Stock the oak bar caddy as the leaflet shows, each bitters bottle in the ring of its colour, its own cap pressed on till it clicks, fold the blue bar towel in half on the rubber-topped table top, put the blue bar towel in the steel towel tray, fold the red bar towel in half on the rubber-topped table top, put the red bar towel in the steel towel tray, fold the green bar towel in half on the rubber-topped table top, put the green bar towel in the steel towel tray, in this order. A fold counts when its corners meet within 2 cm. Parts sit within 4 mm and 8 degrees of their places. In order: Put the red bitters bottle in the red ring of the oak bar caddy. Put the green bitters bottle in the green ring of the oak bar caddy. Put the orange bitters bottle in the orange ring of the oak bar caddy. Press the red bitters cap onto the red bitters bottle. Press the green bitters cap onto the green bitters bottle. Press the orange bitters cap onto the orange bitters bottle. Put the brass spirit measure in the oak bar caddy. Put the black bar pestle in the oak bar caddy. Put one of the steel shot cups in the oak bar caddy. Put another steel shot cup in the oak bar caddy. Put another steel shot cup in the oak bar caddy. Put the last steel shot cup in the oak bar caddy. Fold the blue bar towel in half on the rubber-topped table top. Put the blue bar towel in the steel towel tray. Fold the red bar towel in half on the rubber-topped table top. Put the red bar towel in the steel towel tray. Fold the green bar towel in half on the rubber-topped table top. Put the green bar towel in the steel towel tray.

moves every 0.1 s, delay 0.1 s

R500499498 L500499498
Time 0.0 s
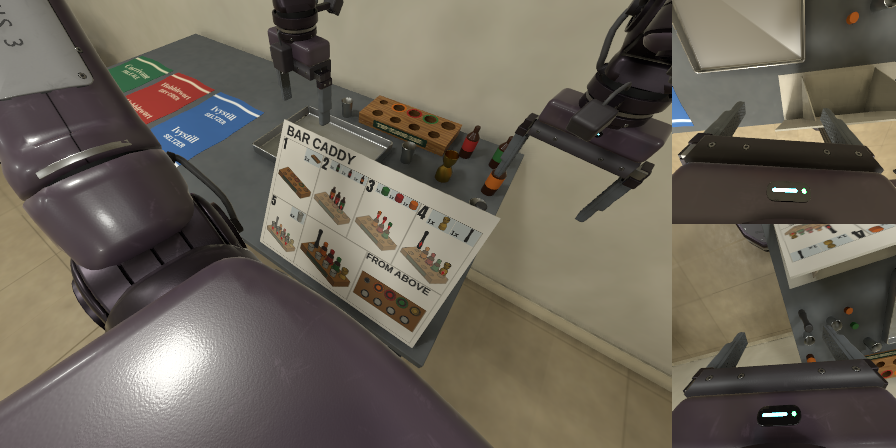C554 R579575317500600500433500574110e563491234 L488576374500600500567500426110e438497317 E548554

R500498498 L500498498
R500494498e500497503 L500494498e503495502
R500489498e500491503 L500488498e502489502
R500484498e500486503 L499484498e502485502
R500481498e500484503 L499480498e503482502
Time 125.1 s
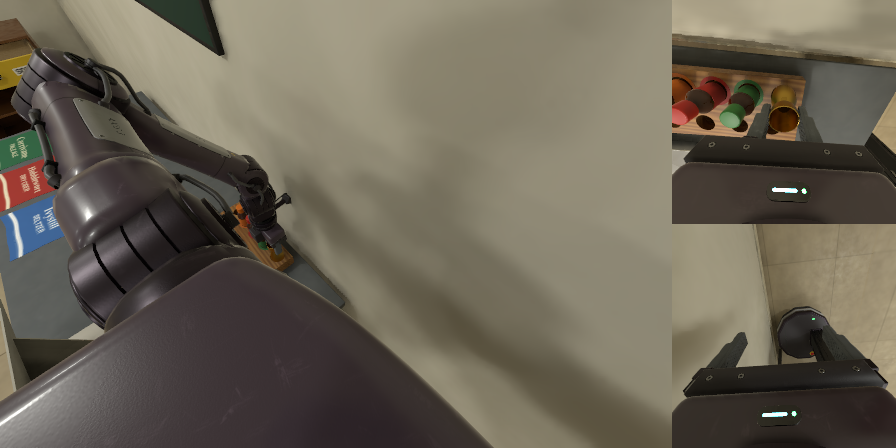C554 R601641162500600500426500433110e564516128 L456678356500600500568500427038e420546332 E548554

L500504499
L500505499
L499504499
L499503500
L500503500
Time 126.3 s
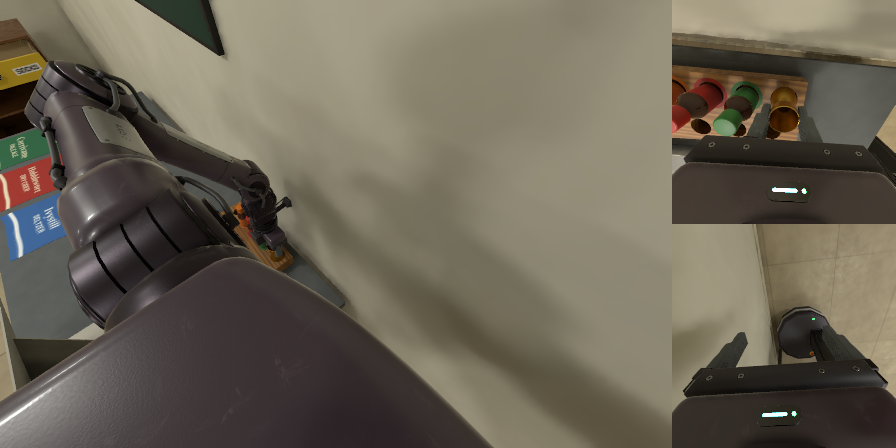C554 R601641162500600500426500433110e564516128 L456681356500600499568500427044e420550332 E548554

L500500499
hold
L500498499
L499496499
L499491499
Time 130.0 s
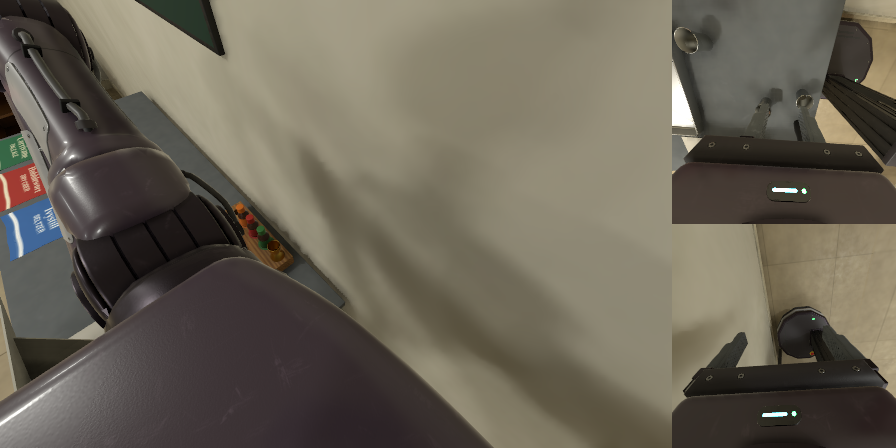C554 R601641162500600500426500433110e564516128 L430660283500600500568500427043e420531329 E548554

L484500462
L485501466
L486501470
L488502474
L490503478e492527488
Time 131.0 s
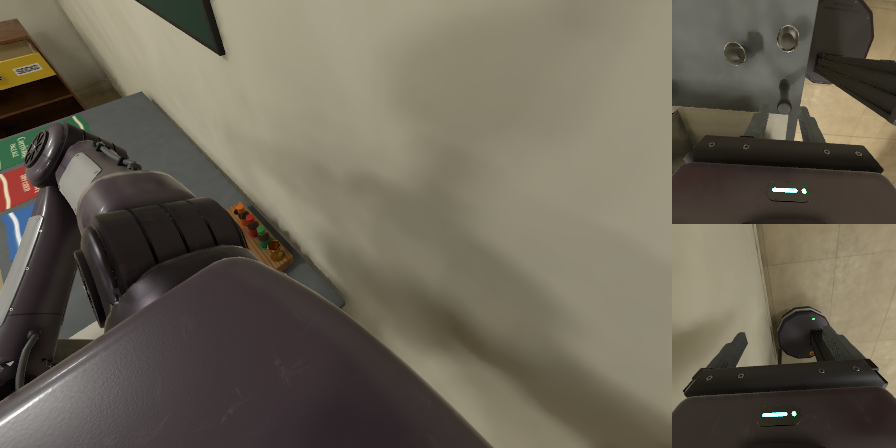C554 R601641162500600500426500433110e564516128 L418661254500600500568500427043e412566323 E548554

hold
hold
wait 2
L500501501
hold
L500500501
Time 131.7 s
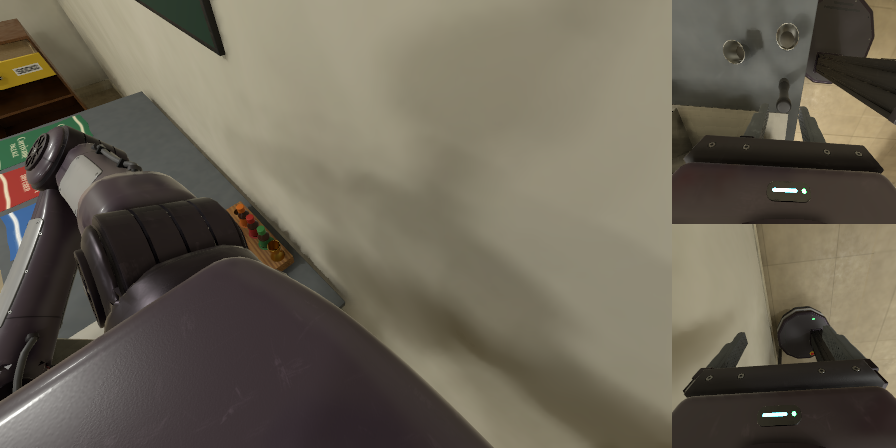C554 R601641162500600500426500433110e564516128 L417661254500600500568500427043e412566322 E548554

L500500501
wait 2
L500501500500500500497
L500502500
L500506500
L500511501
L500513501
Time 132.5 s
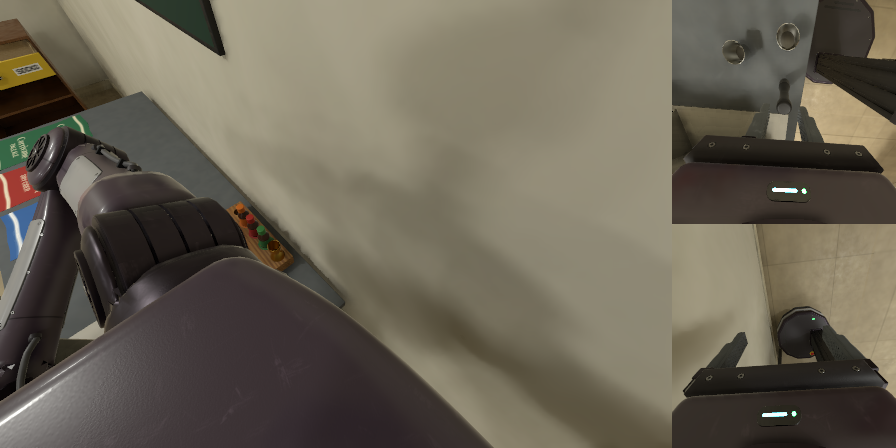C554 R601641162500600500426500433110e564516128 L417663254500600500568500427040e412567322 E548554

L500512500
L500509500
L500505500
L500502500
hold
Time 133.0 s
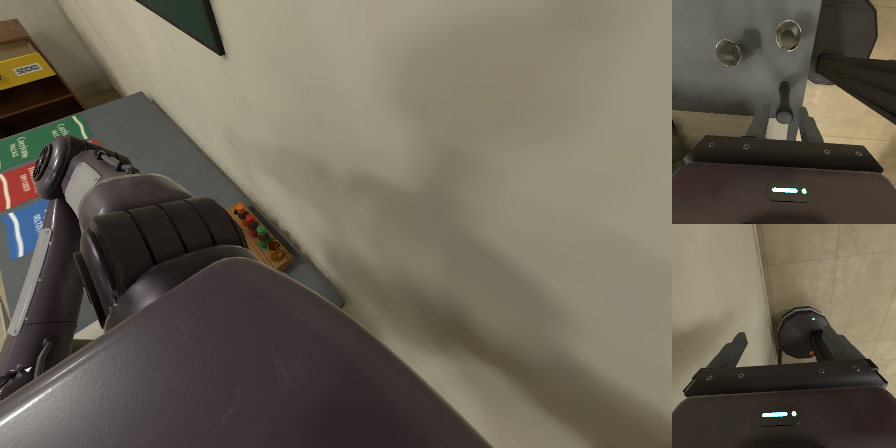C554 R601641162500600500426500433110e564516128 L417668254500600500568500427040e412569321 E548554

hold
L500500500499500500492
hold
hold
hold
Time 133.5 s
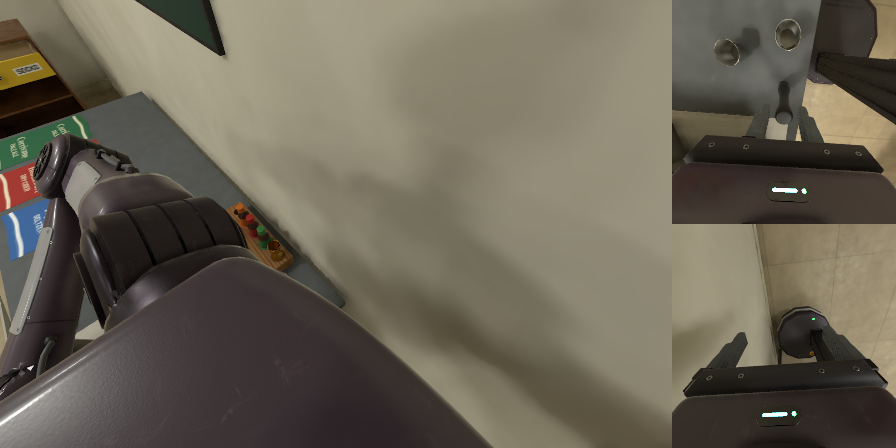C554 R601641162500600500426500433110e564516128 L417669254500600500568500427040e413569322 E548554

hold
L500500500500500500492
hold
L500500500500500500492
hold
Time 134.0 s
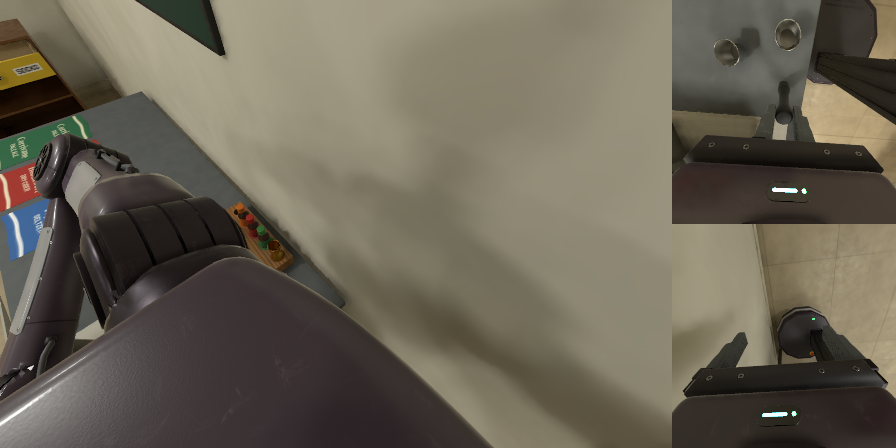C554 R601641162500600500426500433110e564516128 L417669254500600500568500427023e413569322 E548554

hold
hold
L500500501500500499492
hold
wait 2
L500497500
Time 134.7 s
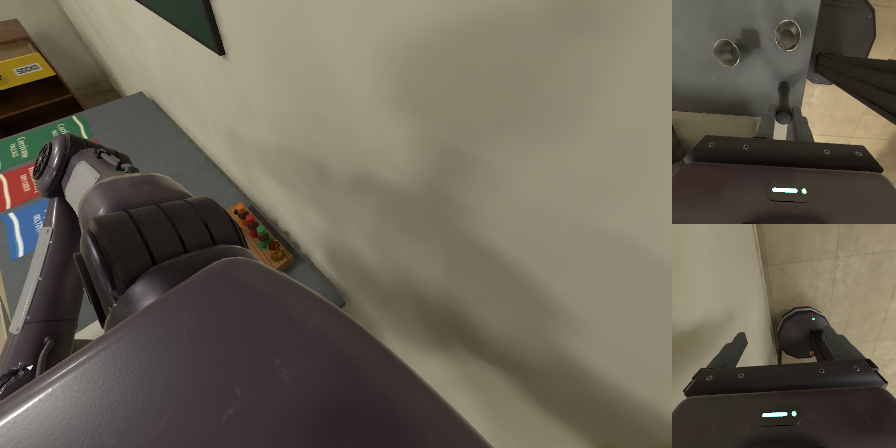C554 R601641162500600500426500433110e564516128 L417669254500600500568499427022e413569322 E548554

L500494501
L499490501
L499486502501500501500
L498481507
L498478512
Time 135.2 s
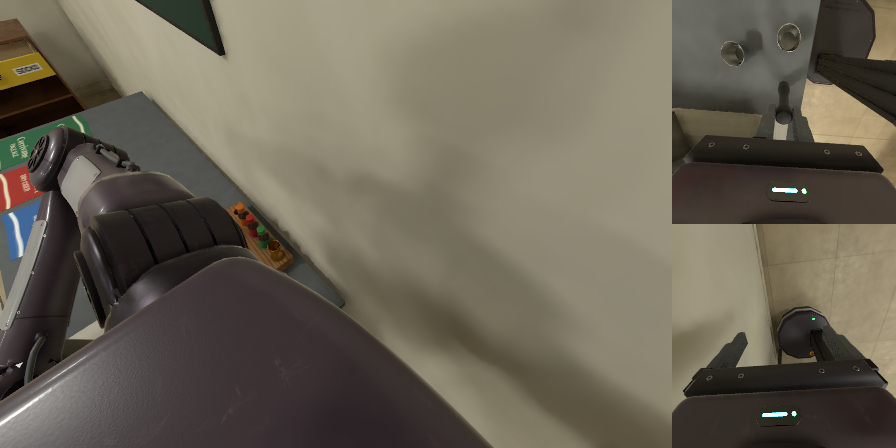C554 R601641162500600500426500433110e564516128 L417663255500600500568500427022e412566322 E548554

L498480521
L497484530
L497487537
L496488541
L496489542
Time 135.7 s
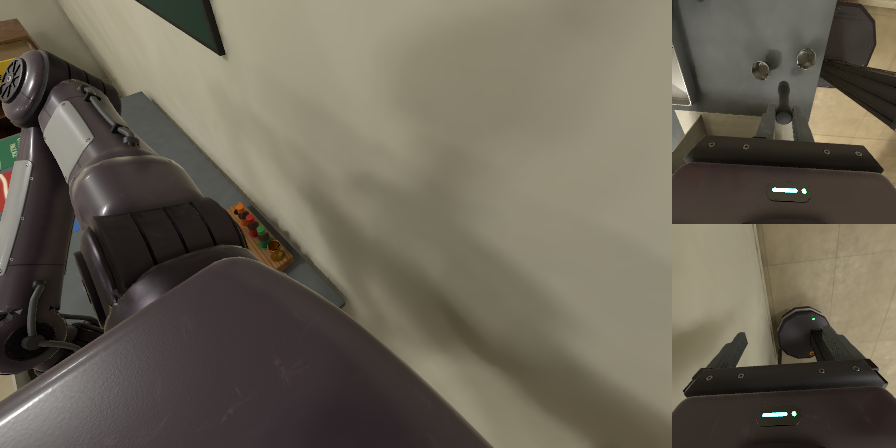C554 R601641162500600500426500433110e564516128 L416654270500600501568501427022e418546330 E548554

L496489542
L496491542
L495493542
L495496543e522473501
L495498543
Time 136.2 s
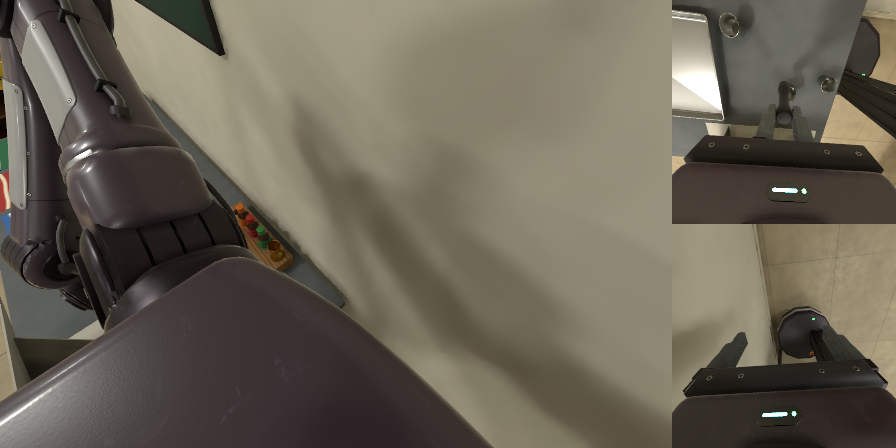C554 R601641162500600500426500433110e564516128 L413649294500600500568501427022e431521333 E548554

L495500543
L495500543
L495500543
L495499543
L495499543
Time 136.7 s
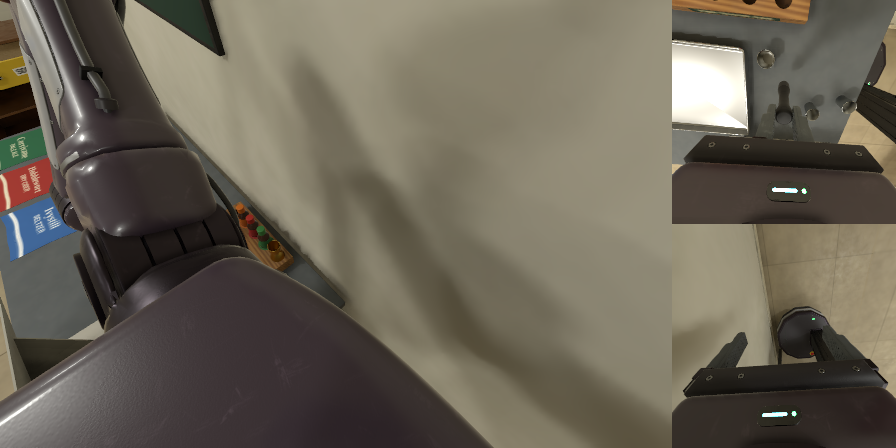C554 R601641162500600500426500433110e564516128 L411649318500600500568500427022e438512332 E548554

L495500543
L495500542
L496499542e503502503
L495499542
L495500543
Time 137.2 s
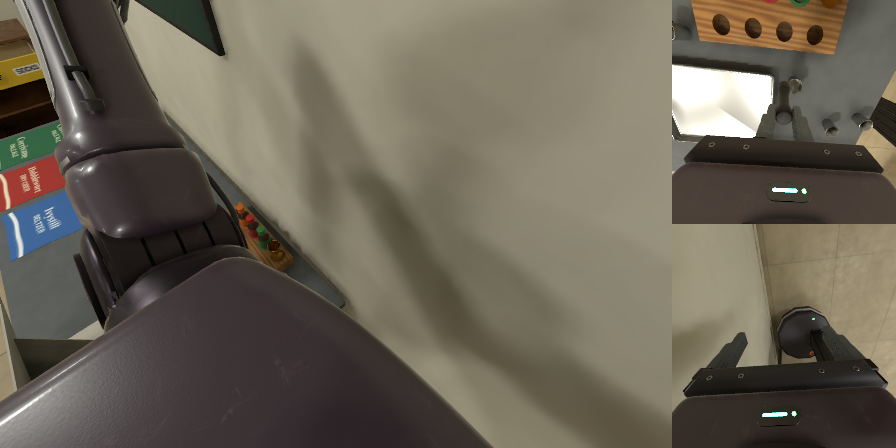C554 R601641162500600500426500433110e564516128 L409649341500600500568500427022e440511332 E548554

L495500543
L495499542
L495499542
L495499542
L496499542e498515507
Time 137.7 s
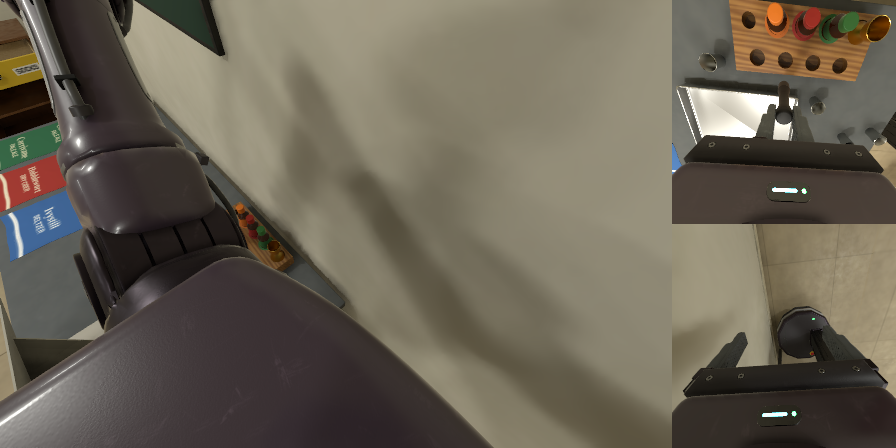C554 R601641162500600500426500433110e564516128 L406650366500600500568500427022e438515334 E548554

L497499542
L501500541
L506500540
L512500536
L516500531
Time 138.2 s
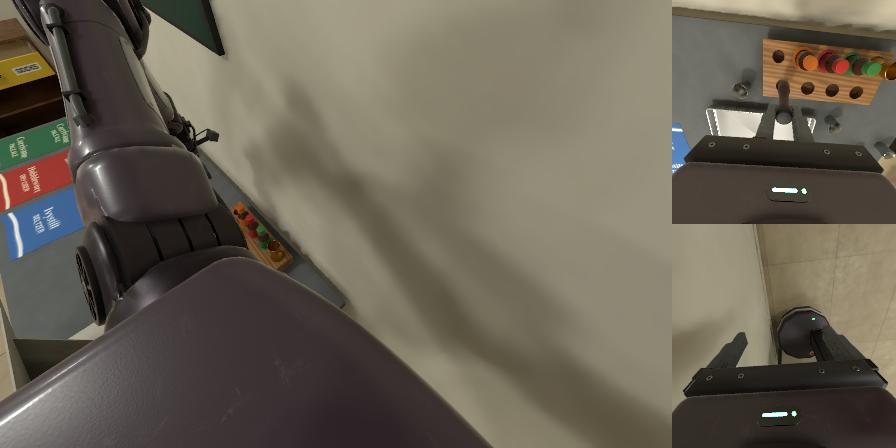C554 R601641162500600500426500433110e564516128 L407650389500600500568500427022e436525337 E548554

L517502526
L514504521
L509508513
L504510506
L501509501
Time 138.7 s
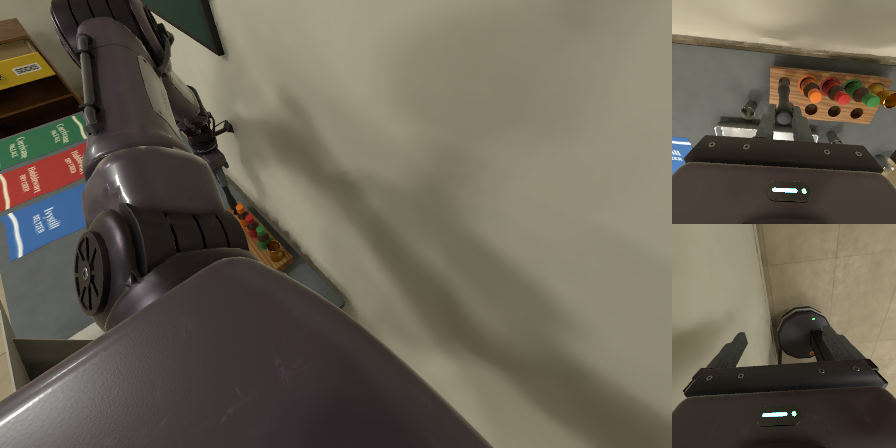C554 R601641161500600500426500433110e564516127 L414653401500600500568500427022e437533341 E548554

L500505499
L501501499
hold
hold
hold
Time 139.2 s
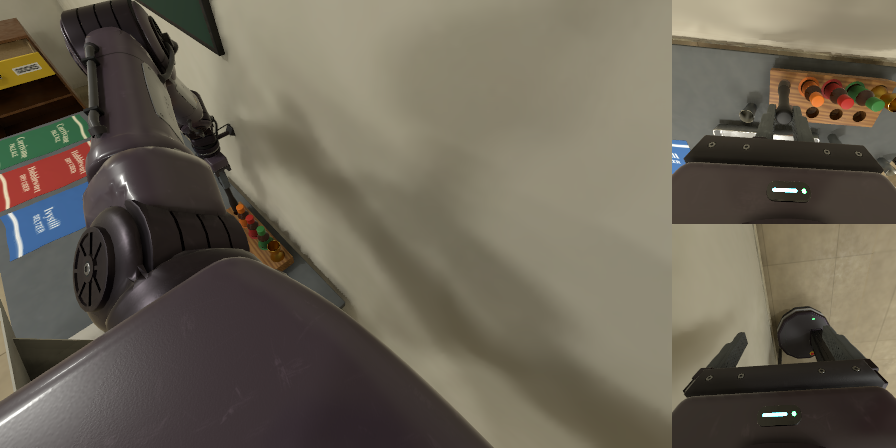C554 R601641162500600500426500433110e564516128 L414656401500600500568501427022e437536341 E548554

hold
hold
L500498497
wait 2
L499498498
hold
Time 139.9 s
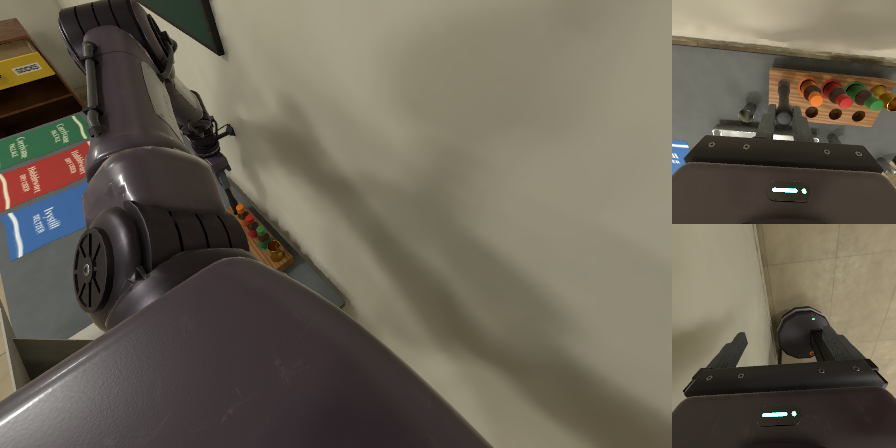C554 R601641162500600500426500433110e564516128 L415655401500600500568500427022e437536341 E548554

hold
L500500499
L500501499
L500502499
L500504499
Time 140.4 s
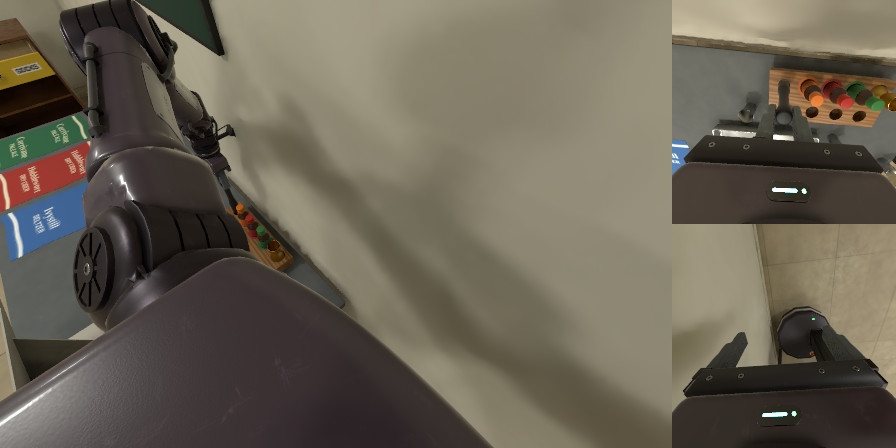C554 R601641162500600500426500433110e564516128 L414656401500600500568501427022e437536341 E548554

L500504498
L499504498
L500504499
L500504499
L501504499
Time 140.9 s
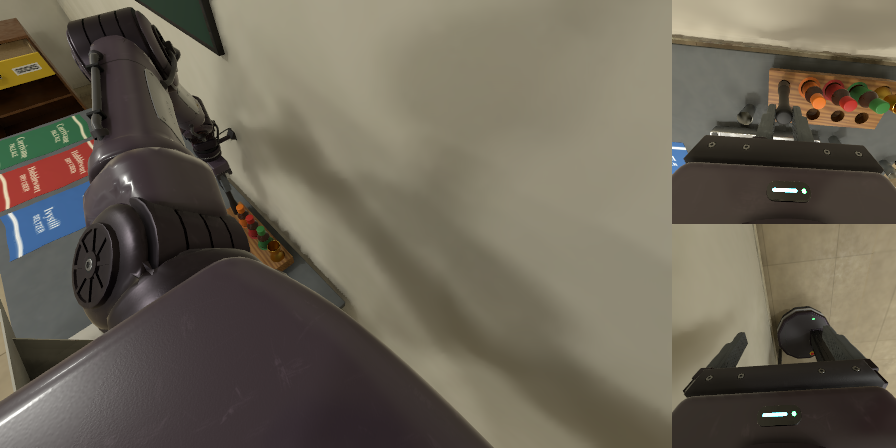C554 R601641162500600500426500433110e564516128 L414659401500600500568500427022e437539342 E548554

L500504498
L500504498
L500504498
L500504499e504505503
L499504499
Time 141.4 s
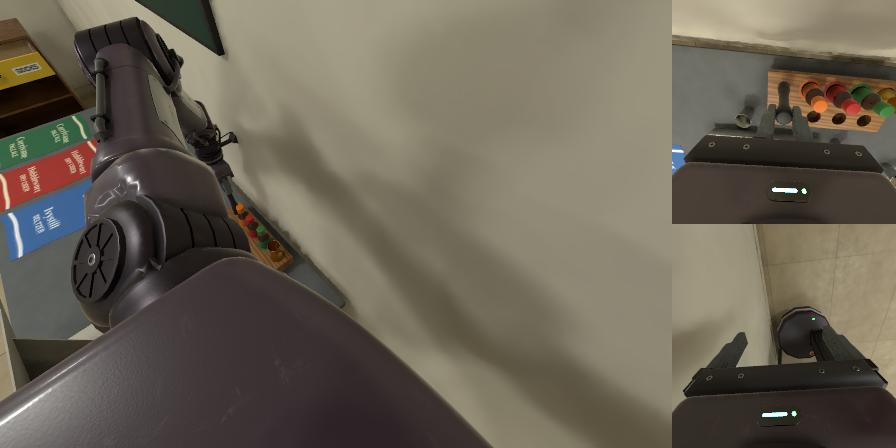C554 R601641162500600500426500433110e564516128 L415662401500600500568500427022e437541342 E548554

L500504499
L500504498500500500500
L500502498
L500501498
L500500499
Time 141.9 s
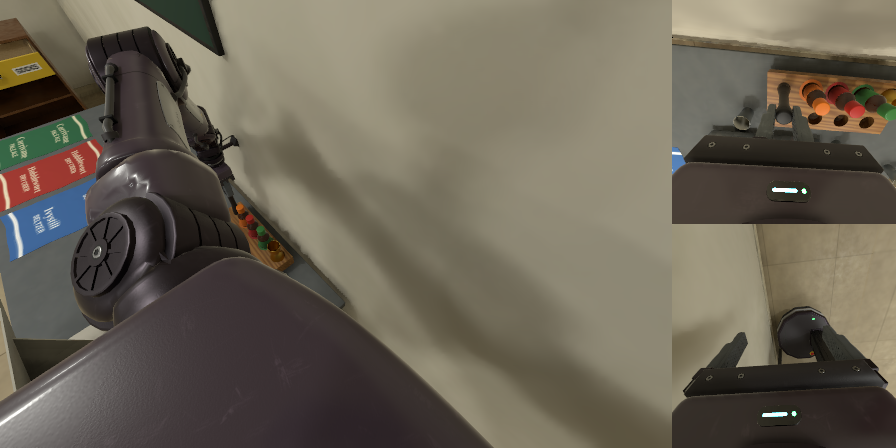C554 R601641162500600500426500433110e564516128 L414665401500600500568500427022e438544343 E548554

hold
hold
L500500499500500500514
hold
hold
hold
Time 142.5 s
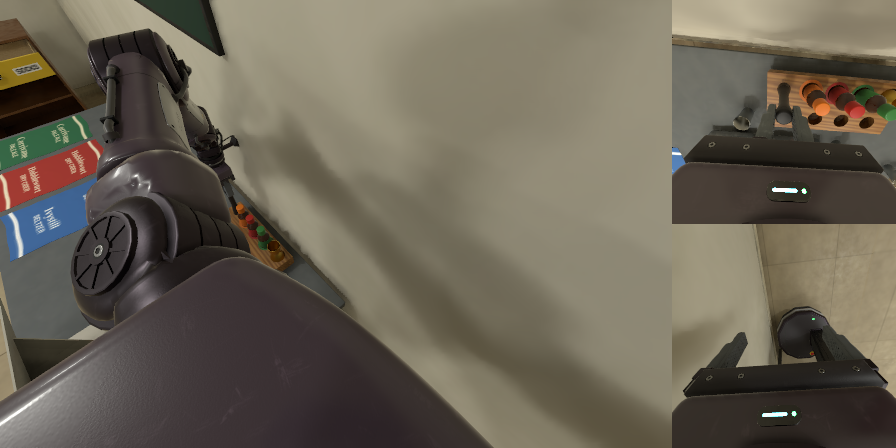C554 R601641162500600500426500433110e564516128 L414665401500600500568500427022e438544343 E548554

hold
hold
L500498498
L500494498
L500490499
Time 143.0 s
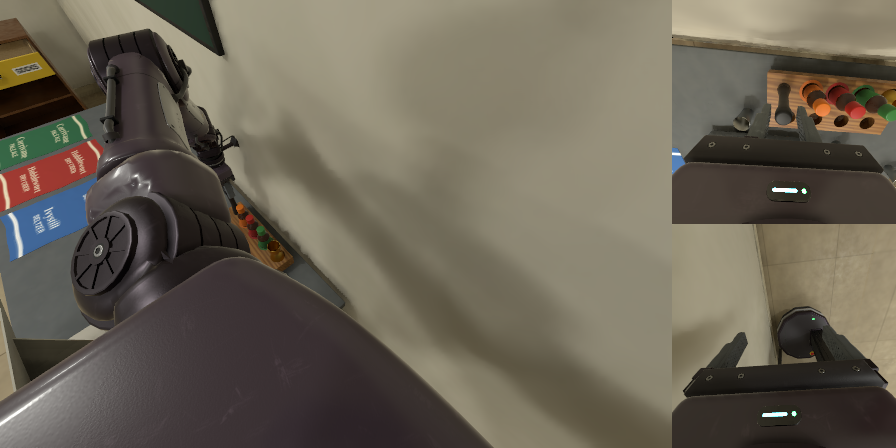C554 R601641162500600500426500433110e564516128 L414665401500600500568500427036e438544343 E548554

L500484499
L500480498
L500483499
L500488498
L499494498
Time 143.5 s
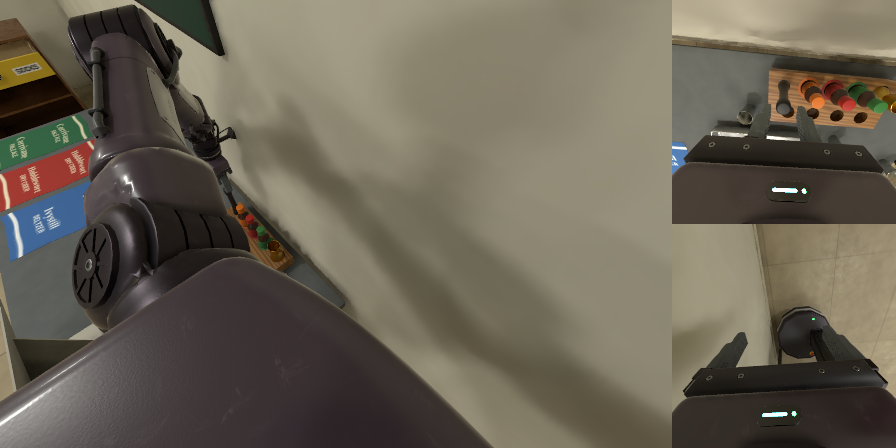C554 R601641162500600500426500433110e564516128 L415657401500600500568500427036e438537342 E548554

hold
hold
L500499499
hold
L500499496
L499499492500500500503
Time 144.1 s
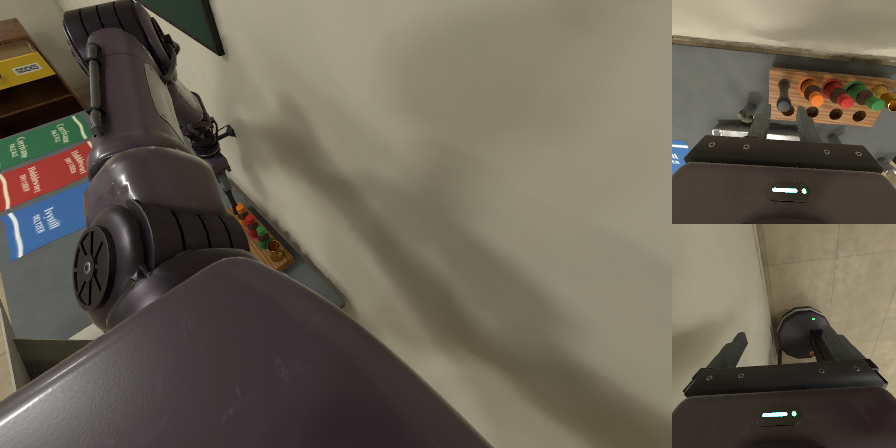C554 R601641162500600500426500433110e564516128 L414656401500600500568500427036e438536342 E548554

L498498487
L497498482500500499505
L496498475
L495499468500500500503
L495501462e502483495
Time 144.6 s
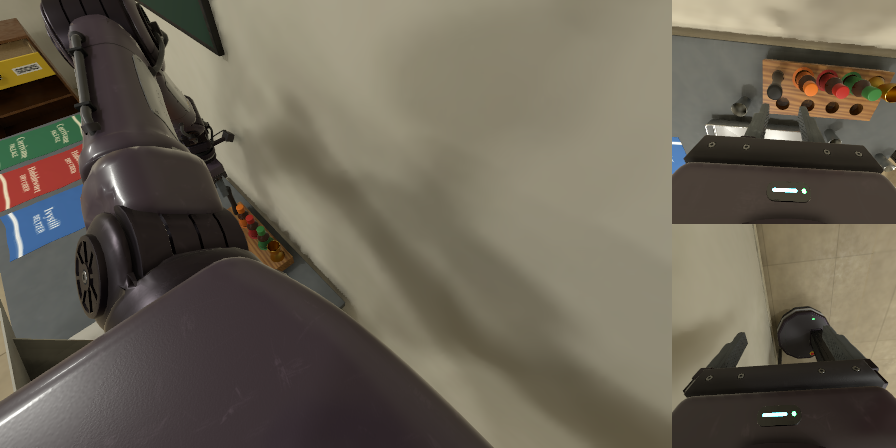C554 R601641162500600500426500433110e564516128 L413656393500600500568500427041e436531339 E548554

L495503458500500500503
L496506455
L498509455499500500503
L500512455
L502514456
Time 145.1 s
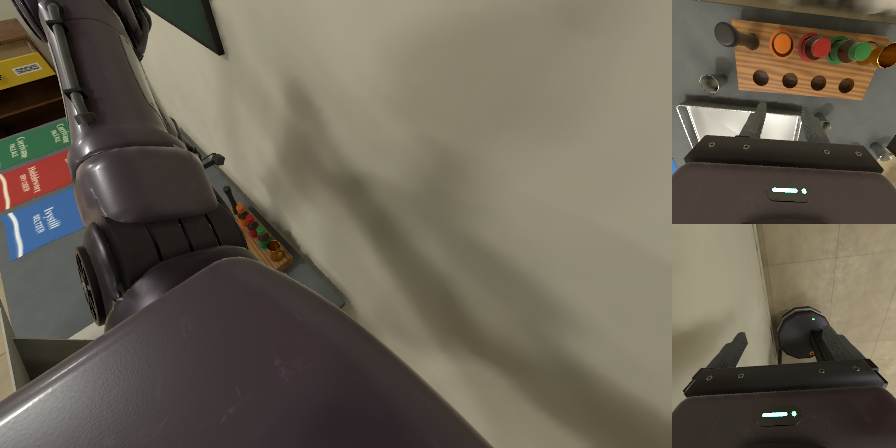C554 R601641162500600500426500433110e564516128 L411659370500600499568500427050e436524337 E548554

L502516456e498504501
L502516457500500499505e498507502
L502516458
L503517460
L502518465
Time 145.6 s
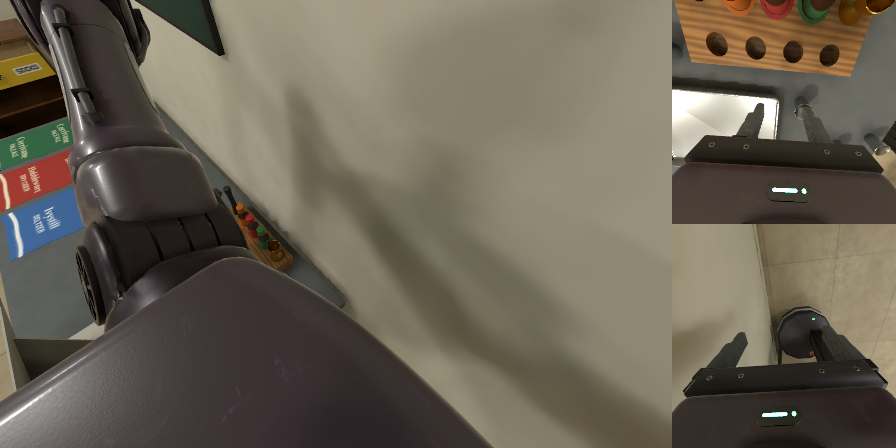C554 R601641162500600500426500433110e564516128 L412668347501600499568499427055e434526337 E548554

L500518472
L500518481
L500516488
L499511493
L499506496
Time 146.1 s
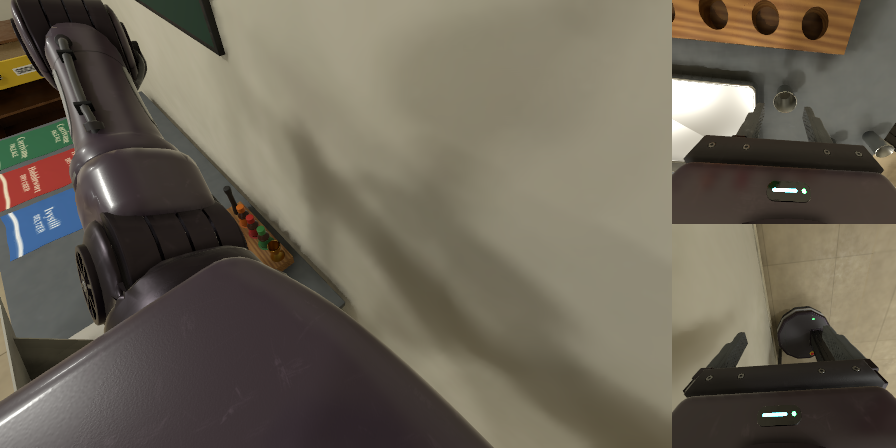C554 R601641162500600500426500433110e564516128 L413677334501600499568499427055e429534336 E548554

L500503498
hold
hold
hold
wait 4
L499502500
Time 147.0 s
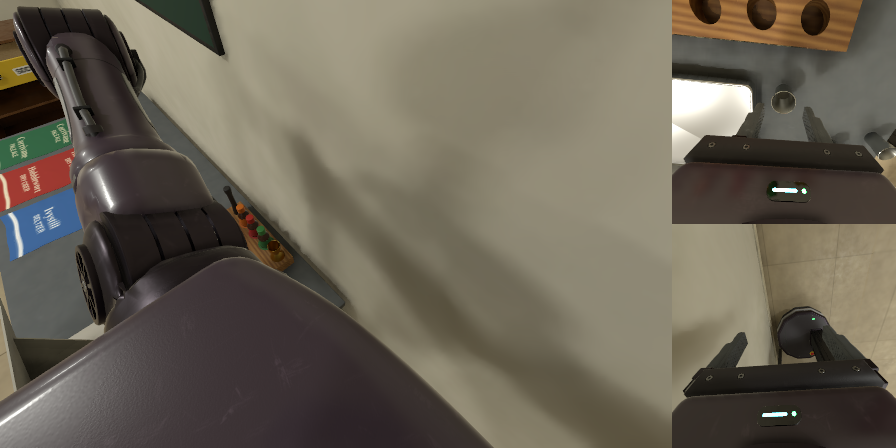C554 R601641162500600500426500433110e564516128 L413679333501600499568499427055e428536336 E548554

L499504500501500501500
L500507499
L500511499
L499515499
L499517499
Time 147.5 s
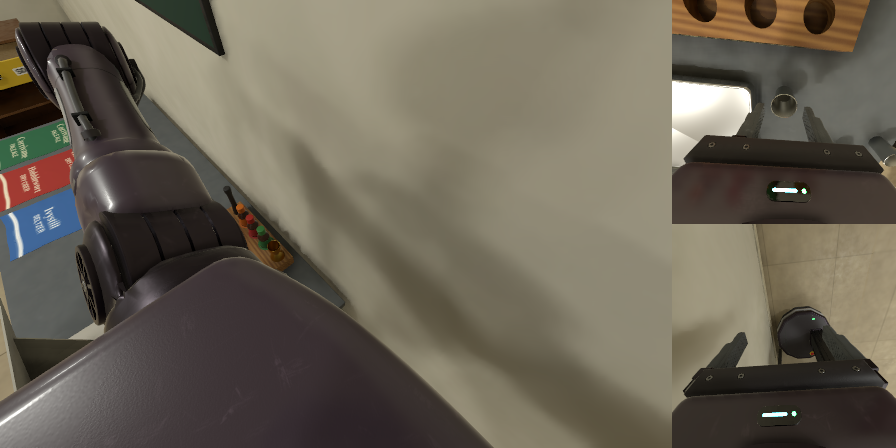C554 R601641162500600500426500433110e564516128 L413684333500600500568500427055e426539336 E548554

L500515499
L500512499
L500508499
L500505500
hold
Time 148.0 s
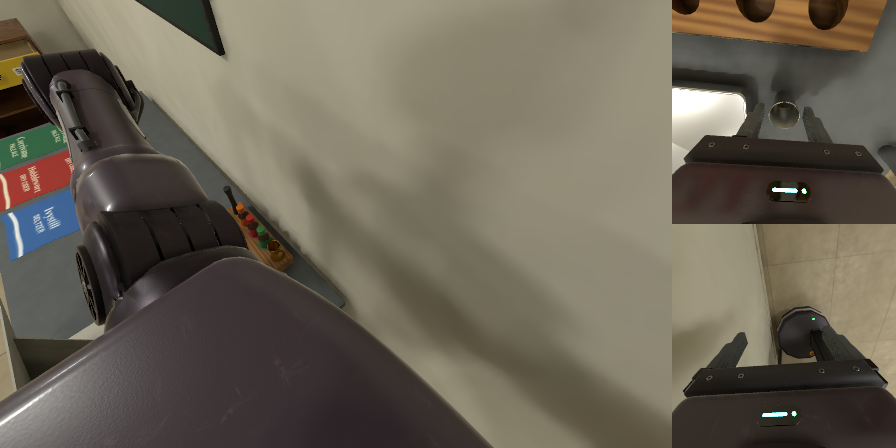C554 R601641162500600500426500433110e564516128 L413691333500600500568500427055e422546334 E548554

L499500499
L499499499501500500495
hold
hold
hold
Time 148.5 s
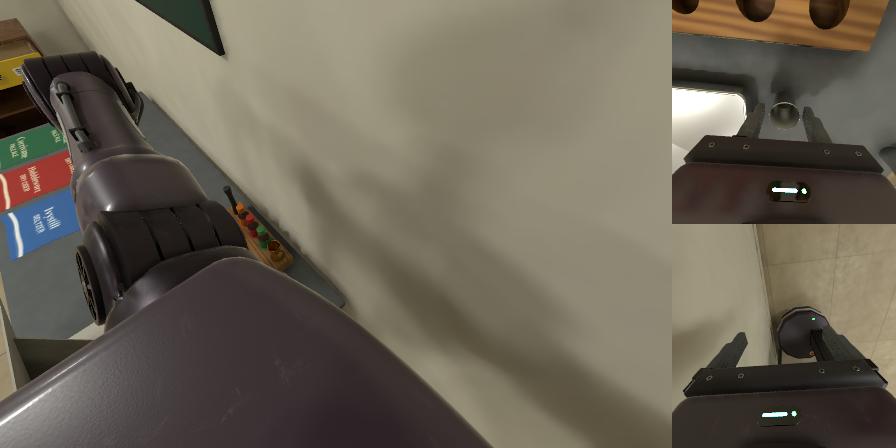C554 R601641162500600500426500433110e564516128 L413691333500600501568501427050e422546334 E548554

L500500499500500500495
hold
L500500500500500500495
hold
L500499499500500500495
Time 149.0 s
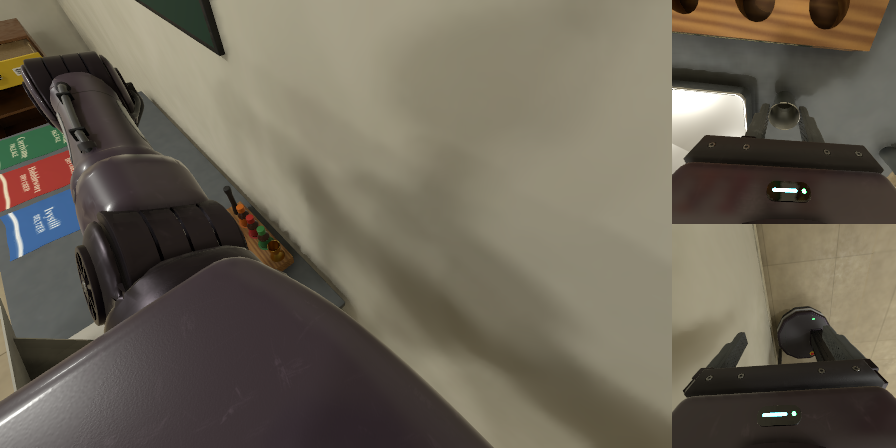C554 R601641162500600500426500433110e564516128 L413691333500600501568500427040e422546334 E548554

hold
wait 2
L500497500500500500495
L500495500
L500490500
L500485500
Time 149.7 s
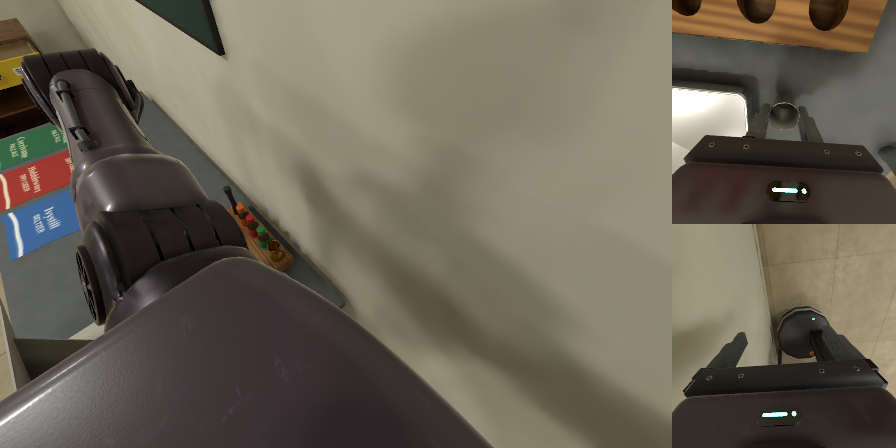C554 R601641162500600500426500433110e564516128 L413690333500600500568500427039e423545334 E548554

L500479501
L500475502
L500474510
L502475519
L503483530
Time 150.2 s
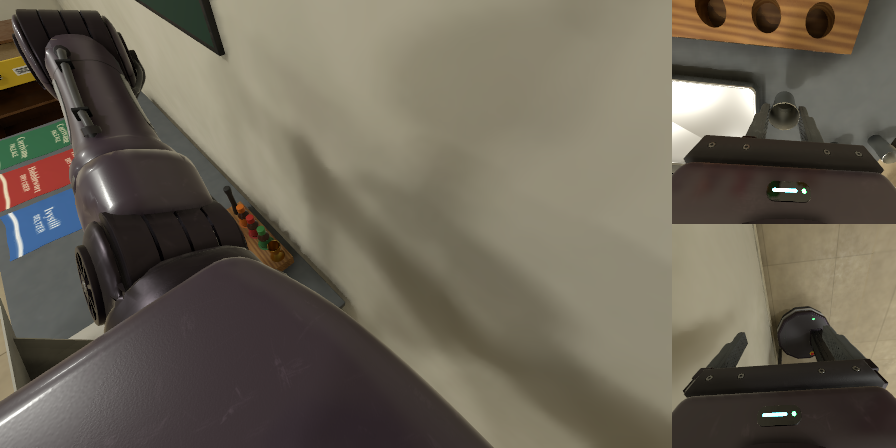C554 R601641162500600500426500433110e564516128 L413679336500600501568501427039e428535336 E548554

L503492539e506494502
L503497543
L503498542
L503498539
L503497536
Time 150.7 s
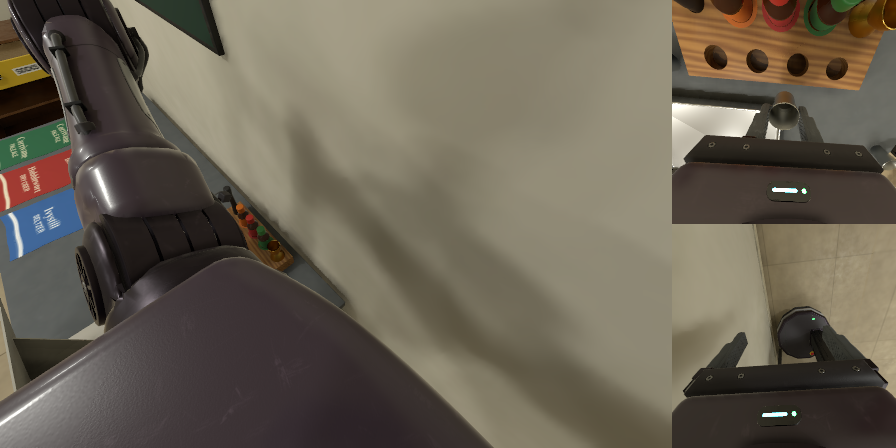C554 R601641162500600500426500433110e564516128 L415674356500600500568500427039e430532337 E548554

L502499530
L502501524
L501506516
L500510508
L500509502
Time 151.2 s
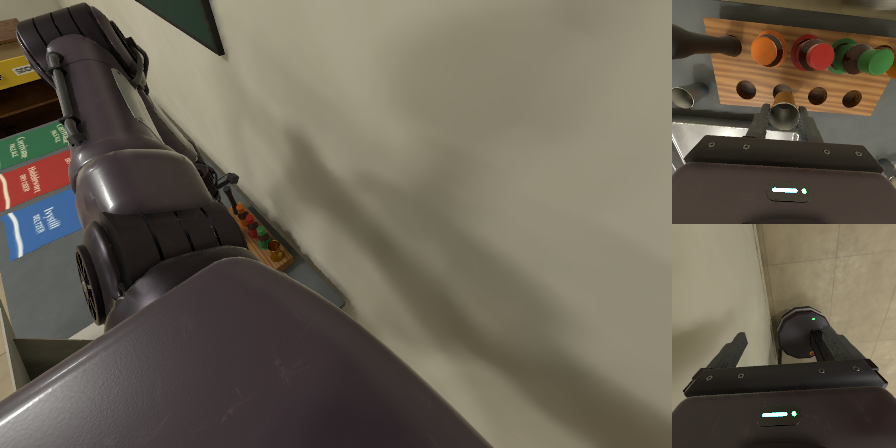C554 R601641162500600500426500433110e564516128 L416675372500600500568500427039e428537337 E548554

L500505500
L500502499
L500500499
hold
hold
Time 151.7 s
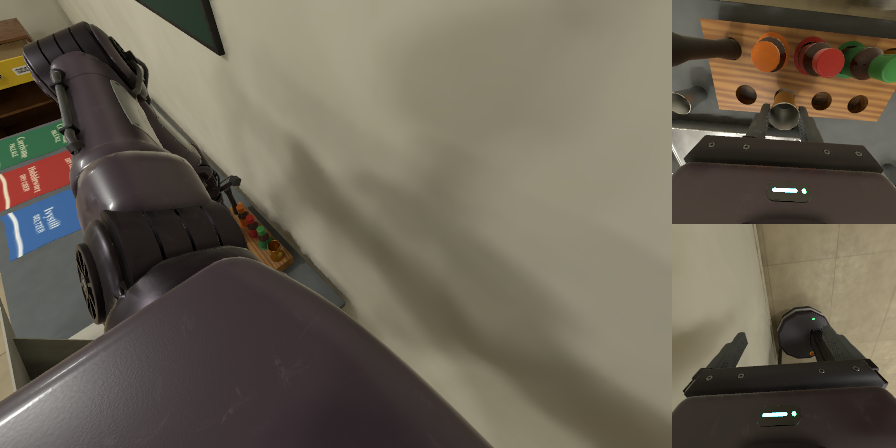C554 R601641162500600500426500433110e564516128 L416678373500600500568500427039e426541336 E548554

hold
L500500499
L500501499
L500503498
L499504498499499500500
L499504499
L500504499500500500500
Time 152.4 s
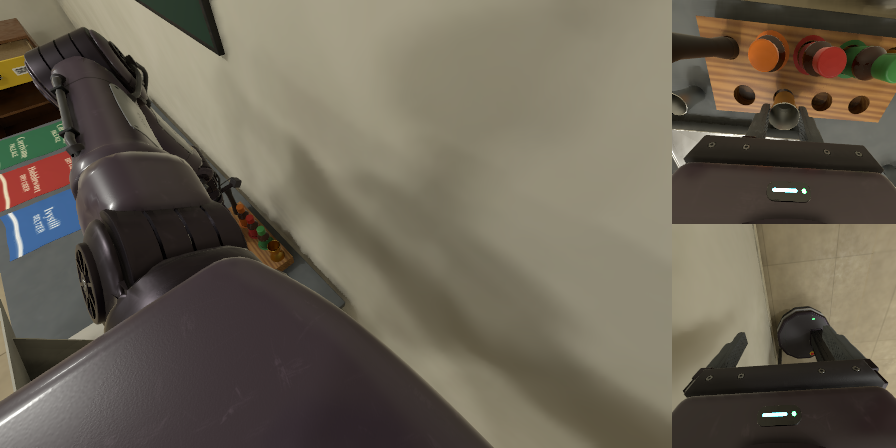C554 R601641162500600500426500433110e564516128 L416679373500600500568500427039e426543336 E548554

L500505499
L500504499
L500504499
L500504499
L500504499
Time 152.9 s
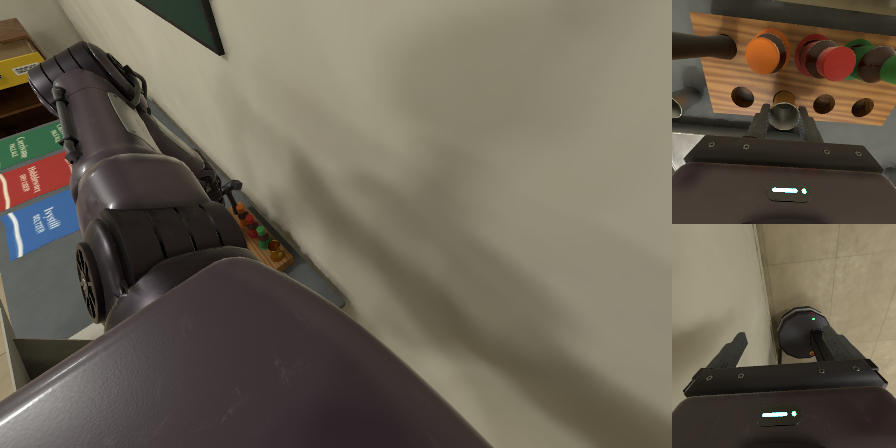C554 R601641162500600500426500433110e564516128 L416682373500600499568500427039e424546335 E548554

L500504499
L500505499
L500504499
L499504499
L499504499
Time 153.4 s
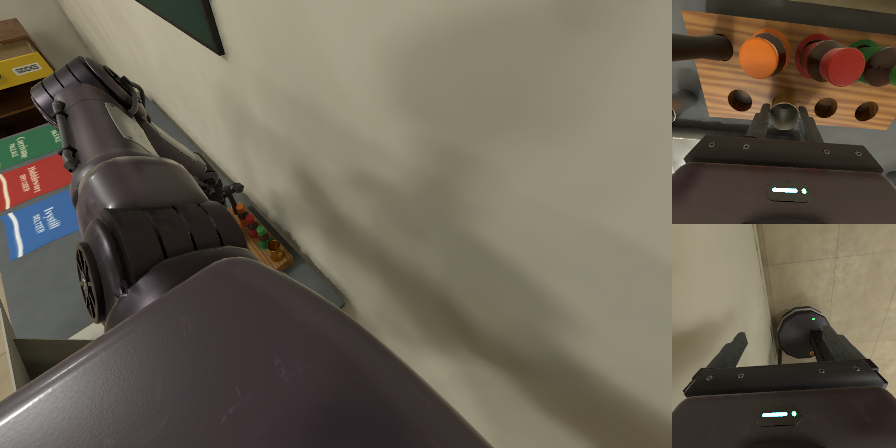C554 R601641162500600500426500433110e564516128 L416685373500600499568500427039e422550334 E548554

L500503499
L500502499
hold
L500500499
hold
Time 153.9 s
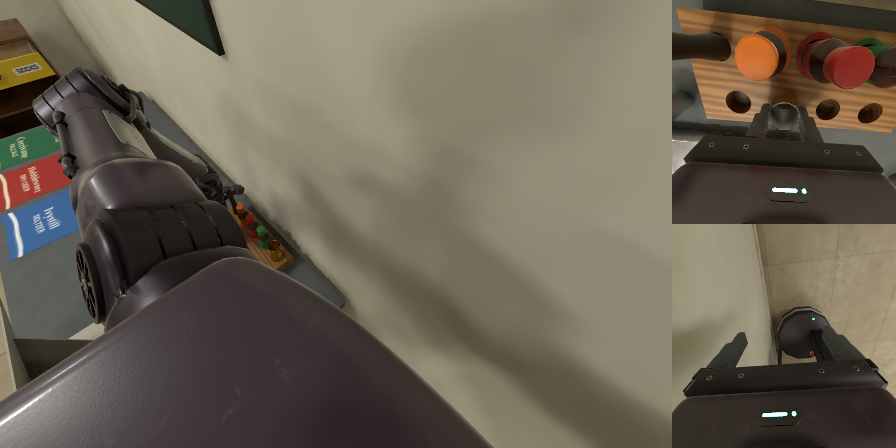C554 R601641162500600500426500433110e564516128 L416687373500600500568500427039e421552333 E548554

hold
L500500499500500500511
hold
hold
hold
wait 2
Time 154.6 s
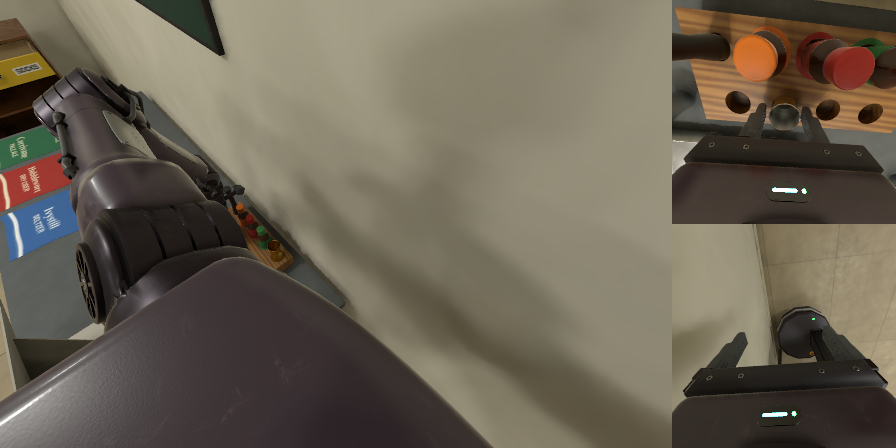C554 R601641162500600500426500433110e564516128 L416687373500600500568500427050e421553333 E548554

L500497499
L500493499
L499488499
L500482499
L500481499501501499500e514477509
